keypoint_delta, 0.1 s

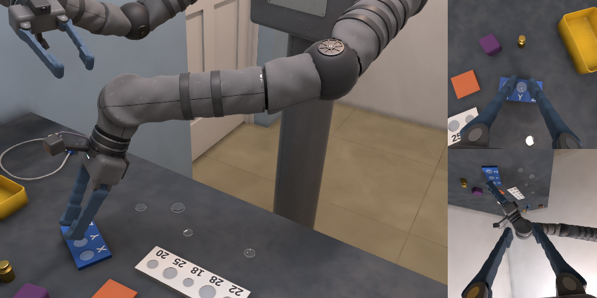R -286 314 778, 62 43 -66, 72 2 69, 46. L -267 537 572, -44 86 -25, -49 0 87, 24. Camera 1389, 0 55 84, 100 0 0

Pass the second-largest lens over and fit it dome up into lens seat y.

L500513501502500496498500504
